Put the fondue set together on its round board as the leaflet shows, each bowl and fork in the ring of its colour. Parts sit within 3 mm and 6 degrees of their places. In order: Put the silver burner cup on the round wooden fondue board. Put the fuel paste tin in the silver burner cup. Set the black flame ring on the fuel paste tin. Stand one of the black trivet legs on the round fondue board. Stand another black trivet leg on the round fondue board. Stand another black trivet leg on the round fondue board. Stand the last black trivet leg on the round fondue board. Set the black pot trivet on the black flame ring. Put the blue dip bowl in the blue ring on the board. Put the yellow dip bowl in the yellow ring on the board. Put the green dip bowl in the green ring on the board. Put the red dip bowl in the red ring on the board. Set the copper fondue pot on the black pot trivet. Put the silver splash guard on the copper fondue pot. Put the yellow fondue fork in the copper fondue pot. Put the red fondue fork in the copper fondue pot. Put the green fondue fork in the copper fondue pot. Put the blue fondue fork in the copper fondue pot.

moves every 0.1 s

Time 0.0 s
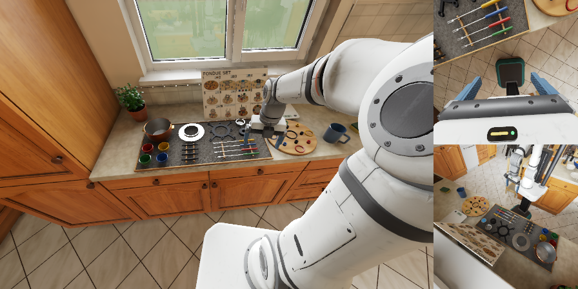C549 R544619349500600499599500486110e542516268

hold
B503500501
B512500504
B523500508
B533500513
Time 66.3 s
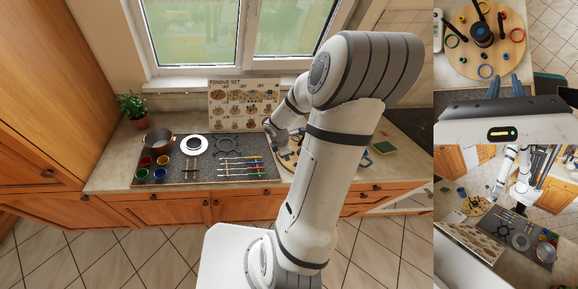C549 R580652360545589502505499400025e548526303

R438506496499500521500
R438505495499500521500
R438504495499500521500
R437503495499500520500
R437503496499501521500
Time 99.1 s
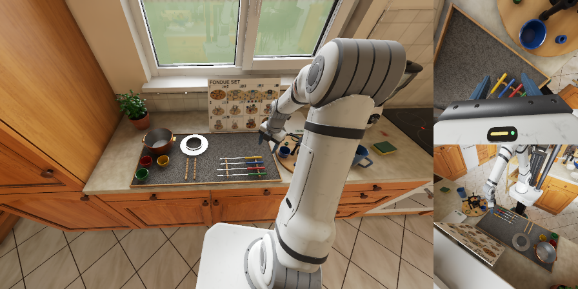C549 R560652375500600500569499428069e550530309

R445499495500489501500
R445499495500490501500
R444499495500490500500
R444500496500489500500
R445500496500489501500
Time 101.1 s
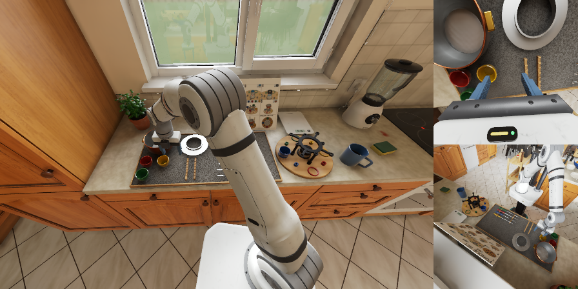C549 R445651365500600500600500496069e497541308

R460503497500492500500
R476507498500495501500
R491510499
R500508500
hold
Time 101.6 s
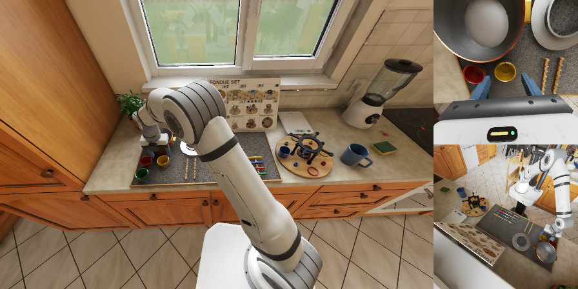C549 R434655364500600500600500504069e490547309

hold
hold
hold
R499508500
R499516499499500499500
R499520499
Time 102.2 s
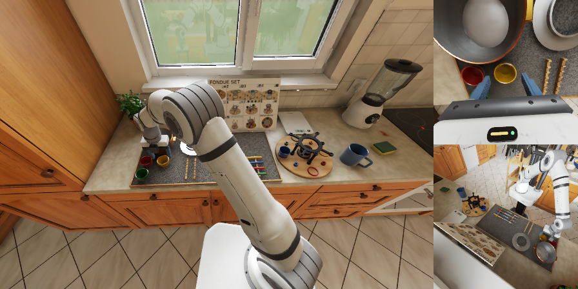C549 R433658364500600499600500504069e489549310

R500518500500500500500
R500515500
R501512499
R500508499
hold
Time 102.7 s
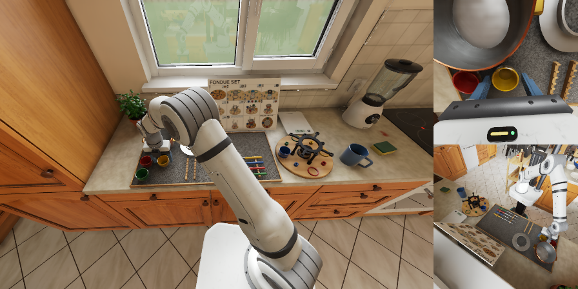C549 R434665364500600499600500504069e487552312

hold
hold
R500500500500500500460
R500499500500500500460
R500499500500500500460
R500500500500500500460
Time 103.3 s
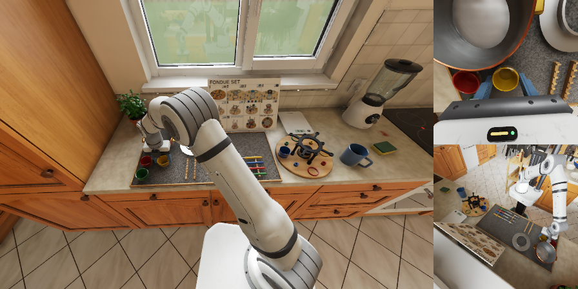C549 R433665364500600499600500504058e487552312

R500500500500500500490
R500500500500500500490
R500500500500500500490
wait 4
R500490500
R500480500
R501473500
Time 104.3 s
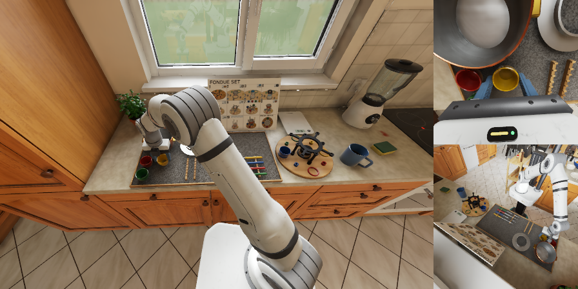C549 R433661364500600499600500504057e488550311

R504472500
R512470502500498500500
R522469502500496500500
R533466503500494500500
R540464503500493500500
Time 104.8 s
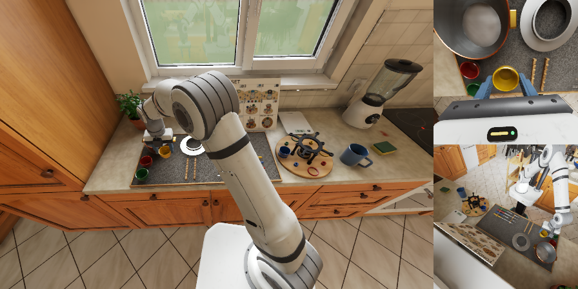C549 R442646365500600500600500509057e497540306

R545466503500493499500
R547469503500492499500
R549474504500492499500
R552478504500492500500
R554485504500492500500
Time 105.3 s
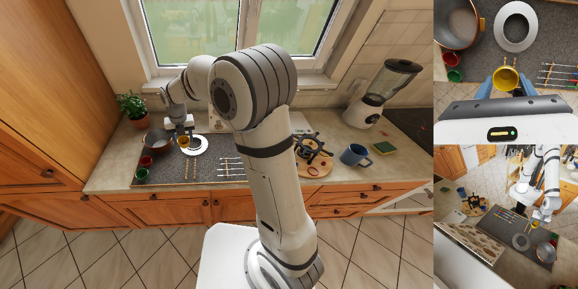C549 R467631366500600500597500523057e514529299

R555491504500492499500
R556496504500492499500
R557498504500493499500
R557499504500493500500
R556500505500492500500
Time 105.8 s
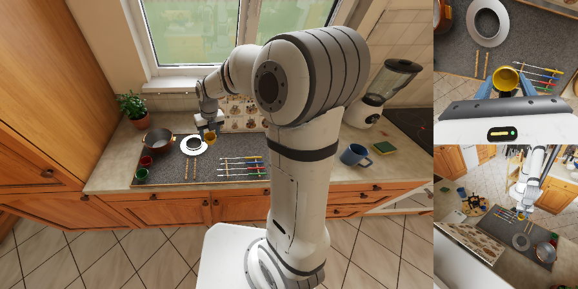C549 R496628368499600500593501536057e527523294

R556500505500492499500
R557500504500493499500
R557499504500493499500
R557500504500492499500
R556500505500492499500
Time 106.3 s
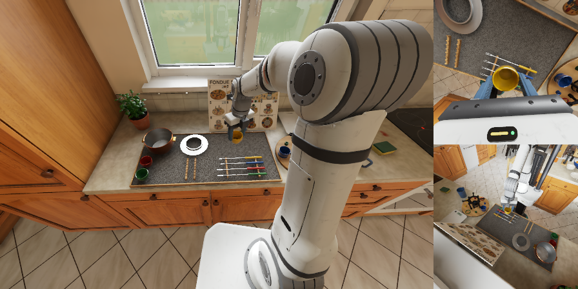C549 R525628371499600499587501549057e537522292

R556500504500493499500
R557500504500493499500
R557500504501492499500
R557500505500492499500
R557500505500493499500
